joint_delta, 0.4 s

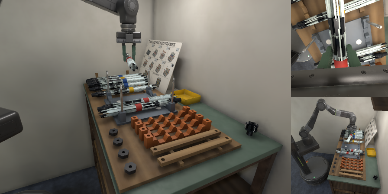R joints 30 48 57 0 75 -62, 565 -368 221, 0 0 -100, 53 -85 0, 31. Torso joints 443. Base. Camera -151 -734 343, 87 34 -37, 37 -93 1

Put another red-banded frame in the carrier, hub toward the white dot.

R544496513498490884469 B500500500
